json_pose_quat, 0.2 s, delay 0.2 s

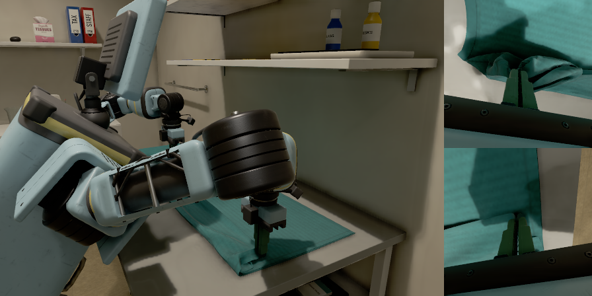R 459 -288 809, -1 1 -100, 0 -100 -1, 4. L 446 224 889, 1 0 -100, -1 -100 0, 2. Base. Camera 55 -799 1236, 48 83 -27, 86 -50 0
{"right": {"position": [0.459, -0.288, 0.809], "rotation": [0.003, -1.000, 0.000, 0.003], "gripper": 0.004}, "left": {"position": [0.446, 0.224, 0.889], "rotation": [0.001, 1.000, -0.004, 0.006], "gripper": 0.002}, "base": [0.000, 0.000, 0.000]}

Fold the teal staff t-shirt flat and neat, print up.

{"right": {"position": [0.462, -0.288, 0.805], "rotation": [0.003, -1.000, 0.000, 0.002], "gripper": 0.002}, "left": {"position": [0.446, 0.218, 0.896], "rotation": [0.002, 1.000, -0.004, 0.006], "gripper": 0.000}}
